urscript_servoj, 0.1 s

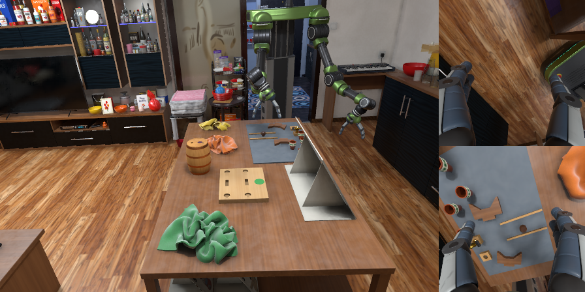R joints 27 35 86 42 -102 107, 658 -430 975, 18 -8 -98, -52 -86 -2, 126, tips 0 -74 146, 12 73 147, -12 73 147. L joints 5 31 50 23 -112 35, 593 221 715, 5 -1 -100, -79 -61 -4, 126, tips 0 74 145, 12 -73 147, -12 -73 147. Torso joints 593. Base. Camera 2071 -1048 1552, -87 20 -44, 26 96 -6
servoj([0.4681, 0.6110, 1.5046, 0.7269, -1.7848, 1.8593]) # right
rq_move(0) # right
set_thumb([0.000, -0.074, 0.146]) # right
set_index([0.012, 0.073, 0.147]) # right
set_middle([-0.012, 0.073, 0.147]) # right
servoj([0.0811, 0.5364, 0.8808, 0.3951, -1.9515, 0.6068]) # left
rq_move(0) # left
set_thumb([0.000, 0.074, 0.145]) # left
set_index([0.012, -0.073, 0.147]) # left
set_middle([-0.012, -0.073, 0.147]) # left
set_torso([0.593])
set_base([0.000, 0.000, 0.0000])

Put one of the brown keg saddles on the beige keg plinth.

servoj([0.4673, 0.6102, 1.5007, 0.7260, -1.7807, 1.8565]) # right
servoj([0.0807, 0.5368, 0.8759, 0.3944, -1.9472, 0.6051]) # left
set_torso([0.568])
set_base([0.000, 0.000, 0.0002])
